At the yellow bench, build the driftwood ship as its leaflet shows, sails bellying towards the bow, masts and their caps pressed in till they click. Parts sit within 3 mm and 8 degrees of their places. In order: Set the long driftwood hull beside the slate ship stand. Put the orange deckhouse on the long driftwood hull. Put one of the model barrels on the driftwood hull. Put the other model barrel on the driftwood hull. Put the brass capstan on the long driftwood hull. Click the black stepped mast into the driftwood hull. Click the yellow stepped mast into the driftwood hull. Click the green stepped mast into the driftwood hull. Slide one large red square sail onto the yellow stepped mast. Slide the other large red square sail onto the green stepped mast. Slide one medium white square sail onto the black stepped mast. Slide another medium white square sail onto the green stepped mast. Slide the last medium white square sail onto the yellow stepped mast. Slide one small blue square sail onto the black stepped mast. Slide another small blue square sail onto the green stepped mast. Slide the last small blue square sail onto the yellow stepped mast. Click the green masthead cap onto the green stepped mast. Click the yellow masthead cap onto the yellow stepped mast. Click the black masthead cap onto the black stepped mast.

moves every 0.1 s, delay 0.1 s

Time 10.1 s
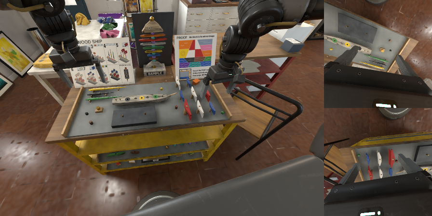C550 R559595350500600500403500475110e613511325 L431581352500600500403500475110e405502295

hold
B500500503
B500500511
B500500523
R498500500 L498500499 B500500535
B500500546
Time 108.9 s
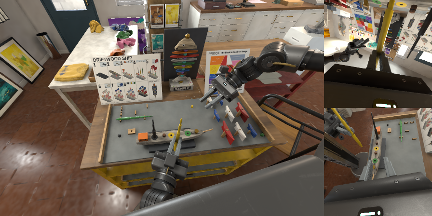C550 R549607347428565473465500594032e637542315 L518610314534504594406500535011e449646232

L495501540500504500500e475494548
L494507531e475494535
L495512520
L497511512
L498509507
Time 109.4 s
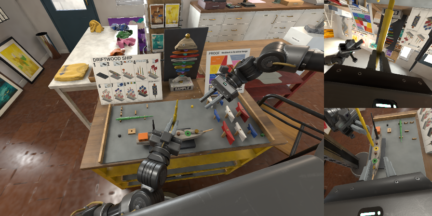C550 R549607347428565473465500594032e637542315 L516612329538504592408500538011e441644247

L499506504
L499504502
hold
hold
hold
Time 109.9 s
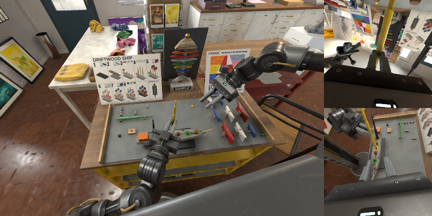C550 R549607347428565473465500594032e637542315 L516615332538504592408499538011e438644248

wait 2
L499501500
L499504500
L499506499
L500506499
L500506499
L500506500
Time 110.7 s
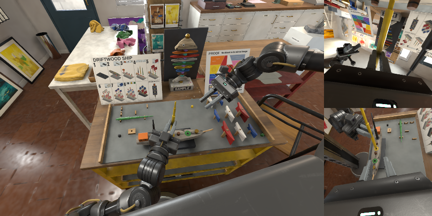C550 R549607347428565473465500594032e637542315 L515617332538504592408499538011e437644248

L500506500
L500506500
L500506500
L499506500
L499506500
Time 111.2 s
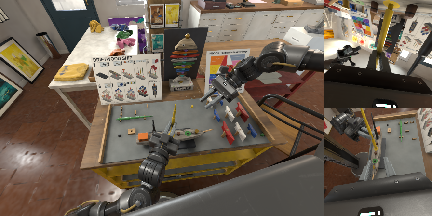C550 R549607347428565473465500594032e637542315 L516620332538504592408499538011e436644247

L500506500
L500506500
L500507499
L500509500
L500512500
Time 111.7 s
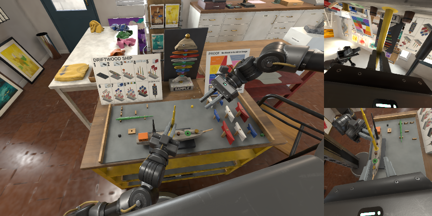C549 R549607348428565473465500594032e637542315 L516621332538502592408500538011e435644247

L500514501
L500515500
L500500501500500500500
hold
hold
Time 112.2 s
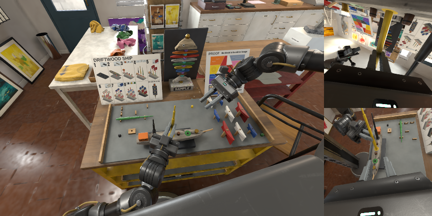C549 R549607348428565473465499594032e637543316 L516622332538500592408500538011e435644247

hold
hold
hold
L500500500500500500524
hold
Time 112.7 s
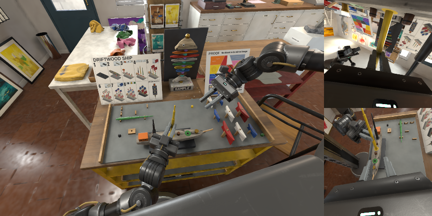C550 R549607347428565473465500594032e637542315 L515622332538501592408500538011e435644246

hold
L500500500
hold
hold
R491499502500501500500 L496498491
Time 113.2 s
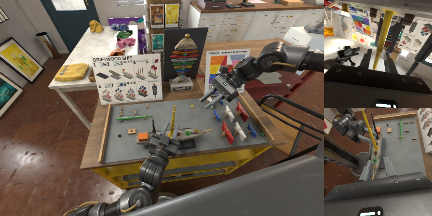C550 R549607347428565473465500594032e637542315 L516622332538500592408500538035e435644246

R479500504 L492496480500501500500
R463507506500502499500 L488497466499505500500
R451516508500504498500 L487500455499510500500e461500479
R442523511501505498500 L486506447499520501500e431490490
R438527512501505499500 L484512443498529501500e406474504
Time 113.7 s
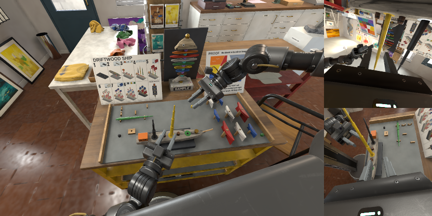C549 R533611351429566476468500595032e630543323 L511621317547502588412500547035e427645239

R437529513501505499500 L471517449497531503500e390455516
R437529513501505499500 L457519458496530504500
R438529513501505498500 L446518470495526505500
R437529512501505499500 L440517478495523506500
R438529512501505499500 L437515484495521506500
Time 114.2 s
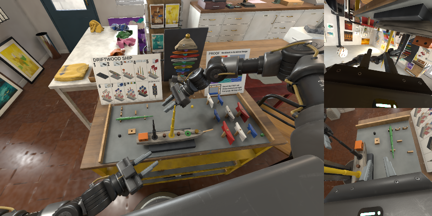C550 R499627357429568482476500597032e601553342 L489630295583511554446499584035e371615243

R438529512501506499500e441521518 L435515486496521508500
R438529512501506498500e438520514 L434512491495521510500
R439529512501505498500e438522509 L433508496495521513500
R445528512501504499500e443522504 L433504502495520515500
R452526510501504499500 L433500506496520518500
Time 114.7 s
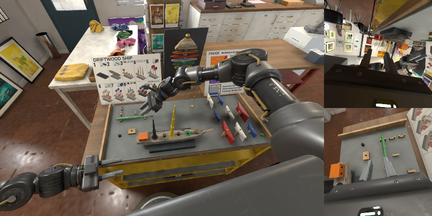C550 R472640363430570488483500599032e576562348 L460635291593528525474499597035e352588240

R465522507501504499500 L435496510497520520500e490454511
R476516505 L436493513498519521500e495458519
R486513504 L437492517499518522500e499460526
R492509503500501500500 L437490520500517524500e503464530
R496507501 L437487523502517525500e507464533
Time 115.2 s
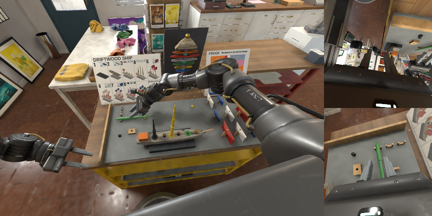C549 R457649366430571491487500599032e558569348 L428632297581559496506499600035e347565245

R498504501 L439485524503517524500e509463537
L440484525504517524500e512463537
L441483527506516525500e516457535
L440482528508516525500e517455530
L440481529509516524500e518452525
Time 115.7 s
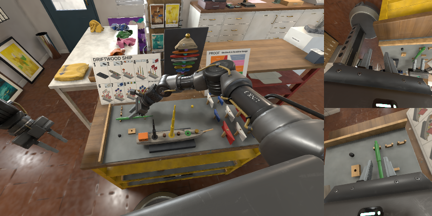C550 R456651366430571491488500599032e556571347 L395625310544589484536499593035e353543263

L443483527509515522500e517462520
L448483526509513520500e514470514
L459487520508510516500
L472490515506508511500
L485494508503504506500
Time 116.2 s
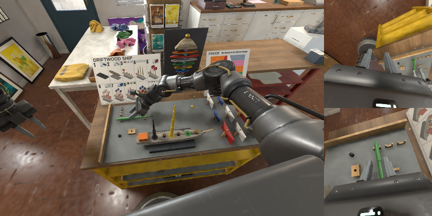C550 R456651366430571491488500599032e556572347 L373619320515598490553500585035e358531268

hold
hold
hold
R500510500500501500500
R501519500
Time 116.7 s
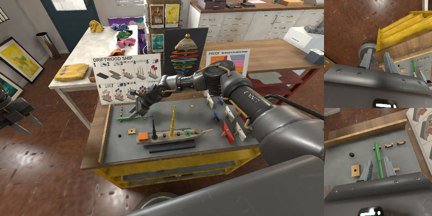C550 R456651366430571491488500599032e556572347 L371618322512599492555500583035e359529269

R501523499500501500500
R500519500
R500512500
hold
hold
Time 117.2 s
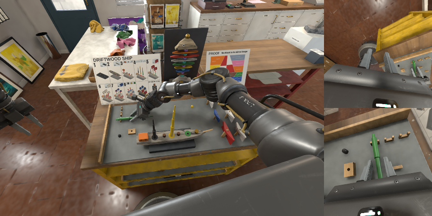C550 R456660366430571492489500599032e554578346 L371618322512599492555500583035e359529269

hold
R500500500500500500468
hold
hold
hold
hold
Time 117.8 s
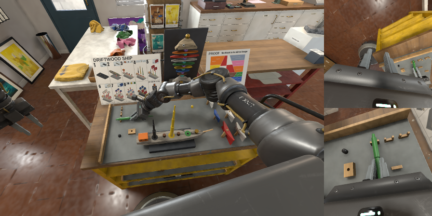C550 R456660366430571492489500599011e554578346 L371618322512599492555500583035e359529269

hold
R501495500
R501486499
R510478501500506495500
R527475502500517487500
R545475503499527479500
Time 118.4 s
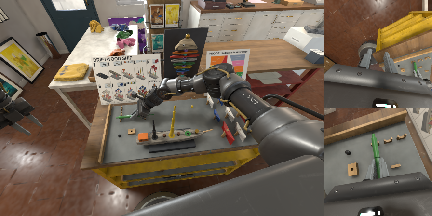C550 R461653366435576499499501600011e559570348 L371618322512599492555501583035e359529269

R556476502497533474500
R561476501493537472500
R563475499489538472500
R561475494486538474500
R559475488483538475500e486465498
